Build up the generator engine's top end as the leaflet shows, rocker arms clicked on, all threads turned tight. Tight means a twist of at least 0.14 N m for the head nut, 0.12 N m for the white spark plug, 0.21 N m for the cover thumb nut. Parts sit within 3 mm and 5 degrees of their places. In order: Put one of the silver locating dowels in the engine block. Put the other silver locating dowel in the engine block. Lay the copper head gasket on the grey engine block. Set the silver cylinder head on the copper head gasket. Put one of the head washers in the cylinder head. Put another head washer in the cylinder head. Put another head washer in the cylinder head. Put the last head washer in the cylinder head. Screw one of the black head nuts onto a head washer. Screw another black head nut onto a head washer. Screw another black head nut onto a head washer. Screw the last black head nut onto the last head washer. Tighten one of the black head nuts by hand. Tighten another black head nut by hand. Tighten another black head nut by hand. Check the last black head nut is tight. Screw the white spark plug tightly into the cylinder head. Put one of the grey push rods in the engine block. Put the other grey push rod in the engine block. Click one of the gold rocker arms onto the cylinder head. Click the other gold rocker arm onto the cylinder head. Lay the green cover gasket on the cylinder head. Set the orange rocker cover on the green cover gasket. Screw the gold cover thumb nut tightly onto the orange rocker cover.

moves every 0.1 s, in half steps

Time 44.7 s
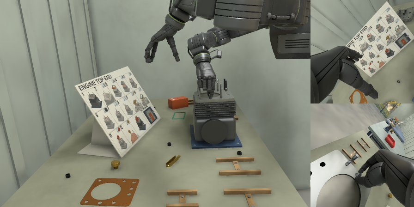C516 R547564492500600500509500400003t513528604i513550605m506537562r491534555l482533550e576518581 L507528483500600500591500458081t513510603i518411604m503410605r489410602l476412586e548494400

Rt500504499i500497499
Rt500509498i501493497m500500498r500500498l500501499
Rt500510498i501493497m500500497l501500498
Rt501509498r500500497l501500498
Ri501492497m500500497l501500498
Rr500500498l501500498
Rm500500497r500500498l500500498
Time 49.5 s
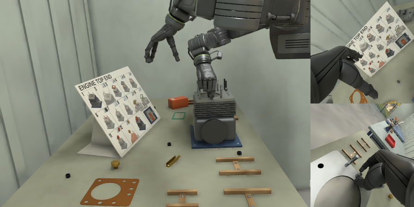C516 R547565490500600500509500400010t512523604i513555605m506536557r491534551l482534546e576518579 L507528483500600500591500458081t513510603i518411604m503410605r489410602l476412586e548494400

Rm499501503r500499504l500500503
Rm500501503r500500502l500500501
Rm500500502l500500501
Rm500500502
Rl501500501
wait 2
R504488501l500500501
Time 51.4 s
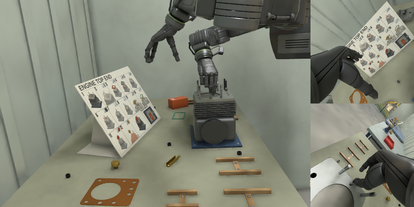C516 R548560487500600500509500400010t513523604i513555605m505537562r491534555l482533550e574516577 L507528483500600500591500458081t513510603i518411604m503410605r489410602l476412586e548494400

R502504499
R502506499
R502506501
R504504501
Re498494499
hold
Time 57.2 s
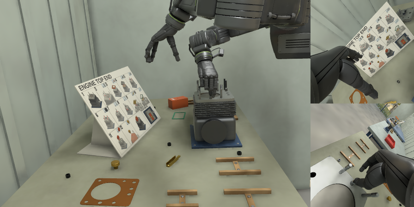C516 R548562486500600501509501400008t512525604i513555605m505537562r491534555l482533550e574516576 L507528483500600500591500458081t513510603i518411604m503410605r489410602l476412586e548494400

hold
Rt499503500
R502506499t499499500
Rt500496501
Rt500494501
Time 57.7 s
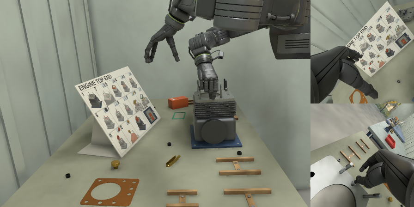C516 R548564486500600500509500400003t511530603i513555605m505537562r491534555l482533550e574517576 L507528482500600500591500458081t513510603i518411604m503410605r489410602l476412586e548494400

Rt501493501
Rt501492502
Rt501492502
Rt502491502
R503498503t502491502
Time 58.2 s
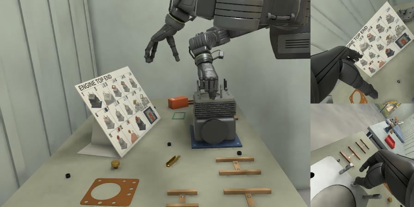C516 R548564485500600500509500400006t511528604i513555605m505537562r491534555l482533550e574517576 L507528482500600500591500458081t513510603i518411604m503410605r489410602l476412586e548494400

R504492501t502490502
R504480501t502489502
R503464503
R504452509t502491501
R504444524t500497500
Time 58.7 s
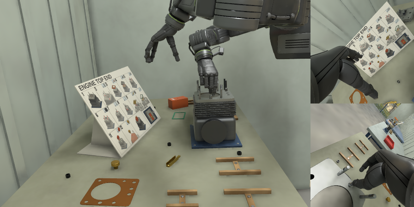C516 R548560486500600500509500400016t514518606i513555605m505537562r491534555l482533550e574515576 L507528483500600500591500458081t513510603i518411604m503410605r489410602l476412586e548494400

R506444537t499504499
R507452543t499506499
R508464540
R505478526
hold
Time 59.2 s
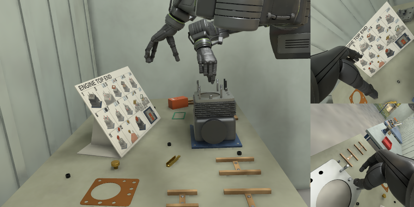C516 R548551492500600500509500400011t513522605i513555605m505537562r491534555l482533550e575511583 L507528483500600500591500458081t513510603i518411604m503410605r489410602l476412586e548494400

R503496505
hold
hold
hold
hold
Li499500500m500506500r500501500
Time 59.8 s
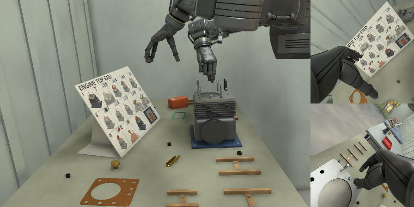C516 R548551493500600500509500400011t513522605i513555605m505537562r491534555l482533550e575511583 L507528483500600500591500458081t513510603i518411604m503411605r489410602l476412586e548494400

Li498500500m500528495r500517501l501507503
Li496500500m501547477r501544489l503531505
Li496500500m502543464r502553464l506551489
Lm503524467r502537457l505546464
Lr501513466l505523461
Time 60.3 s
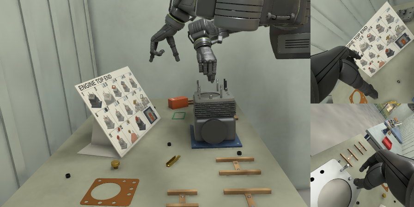C516 R548551493500600500509500400011t513522605i513555605m505537562r491534555l482533550e575511583 L507528483500600500591500458061t513510603i513412604m505463569r491467565l483468566e548494400

Lm500502493
Lm500501495l500499494
R503498503 L502500499t500498501i500503501m500500496r500499498l500499497
R504496516500506500500 L497510489500498500500t500492501i500508499l500500498
R508492531500516500500 L490526475t500490498i500512493
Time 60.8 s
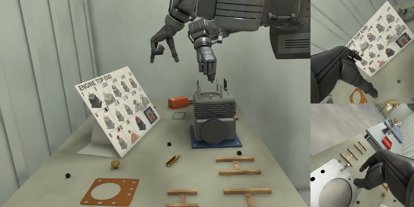C516 R548550494500600500508500400011t513522605i513555605m505537562r491534555l482533550e575511584 L507529482500600500591500459053t513507604i513419605m505463562r491466556l482467550e548494399

R511486559500530500500 L478550452500494500500t500488494i500512489
R516482585500544500500e549478586 L467572431500492500500i500508488
R518478609500558500500e567470604 L456592411499488502500i500503494
R522474622500566500500 L451606399499488502500i500502496
R524472631500572500500 L447612392499486502500t499504490
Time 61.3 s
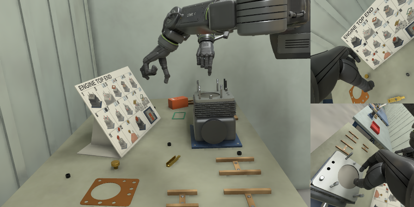C516 R550547510500600500478500402011t513522605i513555605m505537562r491534555l482533550e585507600 L500543469500600500593500464033t514492605i513430592m505463562r491466556l482467550e557497392

R523472635500572500500 L446614387499486502500t499501489
R522470637500574500500 L447616386499486502500t499498493
R522472637501574498500 L447616386498486501500
R522470637501574498500 L446616387498486499500t500496501i500505500m500500499r500500499l500500499
R524472637501574498500 L446616387499486502500t500500499i500499500m499500500r500501500l501500500
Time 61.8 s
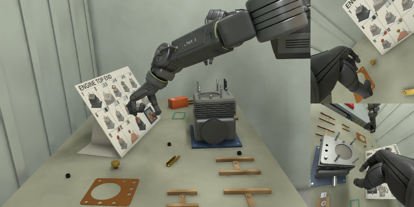C516 R554542537500600500433500426011t513522605i513555605m505537562r491534555l482533550e607502619 L489566446501600500596499473032t513492593i513432591m505463562r491466555l482467550e562499389

R522472637500574500500 L446616387499486502500t500499497i500499500m500500501
R522472639500574500500e620476540 L446614389499486502500t500500497m500500501
R522472639500574500500 L447608394499486502500
R522470639502574499500 L450600403499488502500
R522470639502574499500 L462580421498490501500r500499500
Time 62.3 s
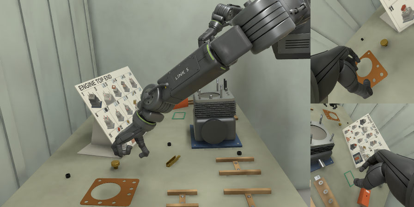C516 R558535567500600499404500472011t513522605i513555605m505537562r491534555l482533550e631498628 L478591423501600501598499482031t513491591i513431591m505463563r491467556l483468550e557504392

R523470639502574499500 L470556442498492501500e465520528
R523472639501576498500 L482532466
R523472639500574500500
R522474631500570500500
R519476619502564499500
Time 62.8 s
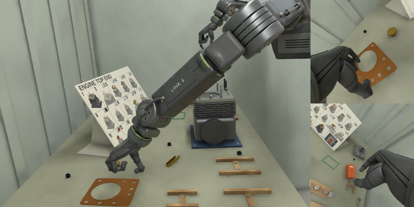C516 R562530594499600499402500522011t513522605i513555605m505537562r491534555l482533550e648496629 L475597417500600500599500485031t513491591i513431591m505463563r492466556l483467550e553506396

R515480594502550499500
R510486569502536499500 L500498500
R507490541502522499500
hold
hold
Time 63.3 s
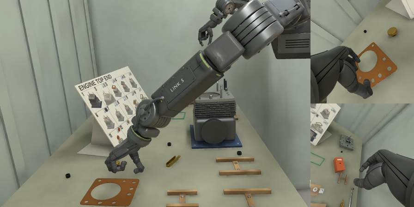C516 R563528605500600500409500542011t513522605i513555605m505537562r491534555l482533550e652496628 L474597417500600500599500485031t513491591i513431591m505463563r492466556l483467550e553506396

R504500501500502500500
R502500501
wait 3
R502500499
hold
hold
L504516501
L504536501
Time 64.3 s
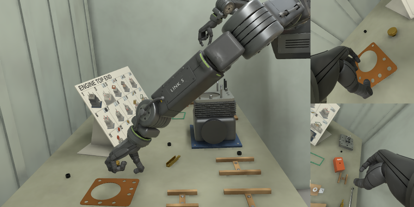C516 R563528605500600500409500542011t513522605i513555605m505537562r491534555l482533550e652496628 L474597417500600500599500485031t513491591i513431591m505463563r492466556l483467550e553506396

L504558501
L504570501
L502566501
L502552501
L502532501
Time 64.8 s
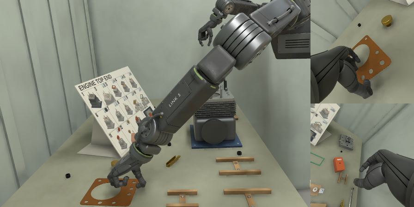C516 R563528605500600500409500542011t513522605i513555605m505537562r491534555l482533550e652496628 L475609417500600500599500485031t513491591i513431591m505463563r492466556l483467550e549513401

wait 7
L502500499
hold
hold
hold
Lt500501500
hold
hold
Lt500495500i500505501
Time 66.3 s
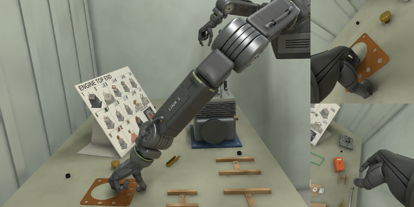C516 R563528605500600500409500542011t513522605i513555605m505537562r491534555l482533550e652496628 L475611417500600500599500485031t513491591i513431591m505463563r492466556l483467550e548514402

hold
Li500505500
Lt501496500
Li500500499
Lt500499499i500503499m500500499
L502500501502500501500t500493498i501510497m500500498r500500498l500500499
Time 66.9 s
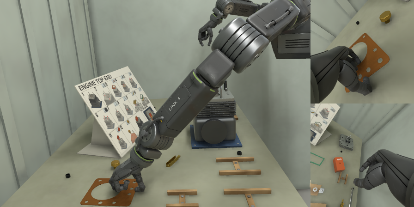C516 R563528605500600500409500542011t513522605i513555605m505537562r491534555l482533550e652496628 L475611417500600500599500485024t513485591i513435591m505463563r492466556l483467550e548514402

Lt501487497i503516495m500500497l500500498
Lt501483496i503518494m500500497r500500497
Lt501483495m500500497l501500498
Lt501482494m500500497r500500498l501500498
Li503518493r500500498
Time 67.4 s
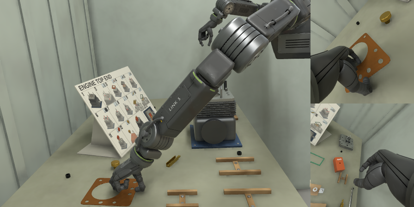C516 R563528605500600500409500542011t513522605i513555605m505537562r491534555l482533550e652496628 L475611417500600500599500485024t513486591i514436592m505463558r492466552l483467547e548514402

Lm500500497r500500498l500500498
hold
Lm500500498r500500498l500500498
Lm500500498r500500498
hold
L502492501
L502480501m500499499r500499498l500499499
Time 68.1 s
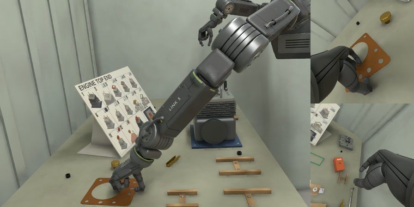C516 R563528605500600500409500542011t513522605i513555605m505537562r491534555l482533550e652496628 L475611417500600500599500485024t514485591i514435592m505463554r492466549l482467544e548514402

L506466508500502500500
R502498499 L513452520500504500500
L521438537500508500500
L529422554499510502500
L534412565499512502500
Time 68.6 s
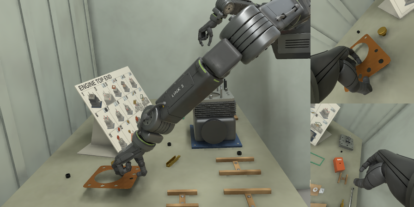C516 R563528605500600500409500542011t513522605i513555605m505537562r491534555l482533550e652496628 L477600423500600500598500481024t513485591i514435593m505462553r492465547l482466543e552509397

L538406573500514500500i502519491r499499499l500499499
L539402575500514500500
L539402575500516500500
L539404575502516501500
L539404575502516501500
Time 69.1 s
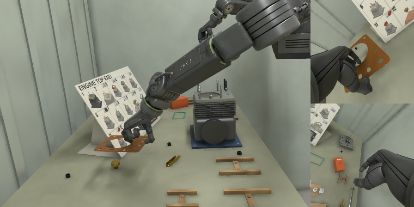C516 R563528605500600500409500542011t513522605i513555605m505537562r491534555l482533550e652496628 L484582437500600500596500471024t514485591i513435592m505462553r491465547l482465542e559502391

L539404575502514501500
L540404573500514500500
L541404576501514498500
L541406578501516498500
L543412583501516498500
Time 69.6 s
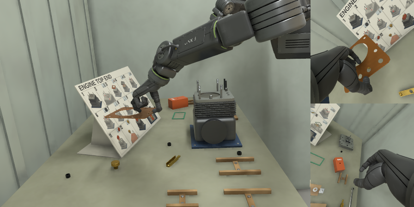C516 R563528605500600500409500542011t513522605i513555605m505537562r491534555l482533550e652496628 L492563453500600500593500462024t514485591i513435592m505462553r491465547l482465542e562499389

L546422588500518500500
L550436595500520500500
L555452602502520501500
L555466607502520501500
L557480609502520501500e446508539
